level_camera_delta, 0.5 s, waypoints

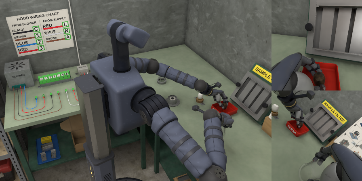R 402 924 965, 14 98 13, 73 -19 66, 40, tips 16 18 124, 24 73 125, 7 73 125, -10 43 56, -22 42 51. L 511 1005 1252, 44 82 -36, -63 0 -77, 24, tips 16 -27 125, 25 -65 126, 7 -66 125, -10 -43 56, -22 -42 51. Base. Camera 1911, -2 57 82, 100 3 0

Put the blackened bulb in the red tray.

R501500500500500500486t501522495i499489498m500489497r500500500l501499500 L500500500500500500512t500507500i500492500m500493500r500501500l501500500 B500500500
